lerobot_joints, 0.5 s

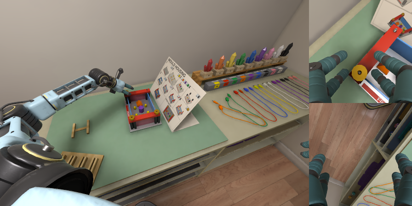R joints -25 119 31 107 116 -85 -46, 431 -339 274, 0 0 -100, 24 97 0, 112, tips 19 -66 131, 19 66 131, -19 66 131, -19 -66 131. L joints 18 72 -20 94 -111 49 -84, 575 452 131, 65 -7 -75, -10 -99 0, 43, tips 19 30 131, 19 -29 132, -19 -29 132, -19 27 132. Torso joints 700. Base. Head 27 45. Camera 126 37 603, 63 32 -71, 45 -89 0
{"right_j1.pos": -24.8, "right_j2.pos": 118.9, "right_j3.pos": 30.6, "right_j4.pos": 107.3, "right_j5.pos": 115.8, "right_j6.pos": -84.9, "right_j7.pos": -46.2, "right_grip.pos": 100, "right_thumb_x.pos": 18.6, "right_thumb_y.pos": -65.9, "right_thumb_z.pos": 131.1, "right_index_x.pos": 18.6, "right_index_y.pos": 65.7, "right_index_z.pos": 131.2, "right_middle_x.pos": -18.6, "right_middle_y.pos": 65.7, "right_middle_z.pos": 131.2, "right_ring_x.pos": -18.6, "right_ring_y.pos": -65.7, "right_ring_z.pos": 131.2, "left_j1.pos": 18.1, "left_j2.pos": 72.1, "left_j3.pos": -20.5, "left_j4.pos": 94.2, "left_j5.pos": -111.0, "left_j6.pos": 48.7, "left_j7.pos": -84.2, "left_grip.pos": 38, "left_thumb_x.pos": 18.6, "left_thumb_y.pos": 29.5, "left_thumb_z.pos": 131.3, "left_index_x.pos": 18.6, "left_index_y.pos": -29.4, "left_index_z.pos": 131.5, "left_middle_x.pos": -18.6, "left_middle_y.pos": -29.0, "left_middle_z.pos": 132.4, "left_ring_x.pos": -18.6, "left_ring_y.pos": 27.4, "left_ring_z.pos": 132.1, "t1.pos": 700.3, "forward.pos": 0.0, "left.pos": 0.0, "turn_left.pos": 0.0, "pan.pos": 26.7, "tilt.pos": 45.0}

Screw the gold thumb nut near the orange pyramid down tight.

{"right_j1.pos": -24.8, "right_j2.pos": 118.9, "right_j3.pos": 30.6, "right_j4.pos": 107.3, "right_j5.pos": 115.8, "right_j6.pos": -84.9, "right_j7.pos": -46.2, "right_grip.pos": 100, "right_thumb_x.pos": 18.6, "right_thumb_y.pos": -65.8, "right_thumb_z.pos": 131.2, "right_index_x.pos": 18.6, "right_index_y.pos": 65.7, "right_index_z.pos": 131.2, "right_middle_x.pos": -18.6, "right_middle_y.pos": 65.7, "right_middle_z.pos": 131.2, "right_ring_x.pos": -18.6, "right_ring_y.pos": -65.7, "right_ring_z.pos": 131.2, "left_j1.pos": 21.5, "left_j2.pos": 71.1, "left_j3.pos": -21.3, "left_j4.pos": 96.2, "left_j5.pos": -117.3, "left_j6.pos": 54.6, "left_j7.pos": -73.9, "left_grip.pos": 37, "left_thumb_x.pos": 18.6, "left_thumb_y.pos": 28.7, "left_thumb_z.pos": 131.4, "left_index_x.pos": 18.6, "left_index_y.pos": -28.6, "left_index_z.pos": 131.6, "left_middle_x.pos": -18.6, "left_middle_y.pos": -29.0, "left_middle_z.pos": 131.4, "left_ring_x.pos": -18.6, "left_ring_y.pos": 28.6, "left_ring_z.pos": 131.4, "t1.pos": 700.3, "forward.pos": 0.1, "left.pos": -0.1, "turn_left.pos": 0.0, "pan.pos": 26.7, "tilt.pos": 45.0}
